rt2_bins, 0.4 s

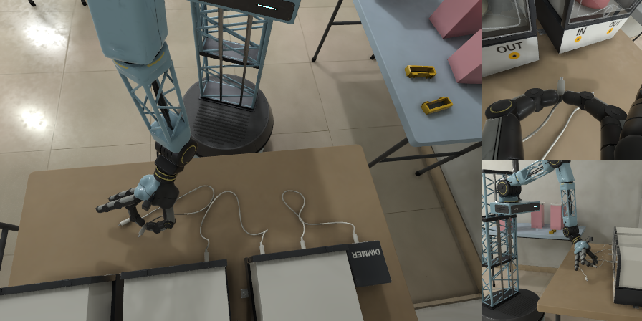R 797 -57 68, 71 -23 -66, -18 -97 14, 5, tips 0 -17 158, 30 126 155, 0 11 160, -30 127 155. Camera 859 190 883, -38 -2 -92, -22 97 7

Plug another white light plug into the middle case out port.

0 140 159 123 128 130 186 255 128 128 128 128 128 128 128 128 128 128 128 128
